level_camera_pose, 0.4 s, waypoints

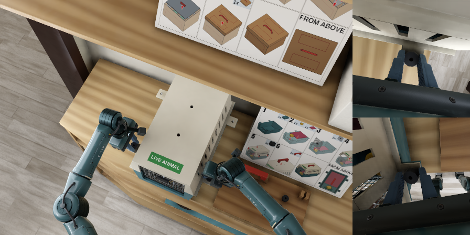R 122 1240 320, -24 96 13, 90 27 -35, 28. L -163 1241 445, 25 96 -9, -42 3 -91, 24. Base. Camera 2248, 0 91 41, 100 0 0
R530810330476596513590527465028 L459810361525596491458503409024 B500500500

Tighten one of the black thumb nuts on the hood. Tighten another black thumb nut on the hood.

R531810330476596512587527459014 L459810361525596491458503409014
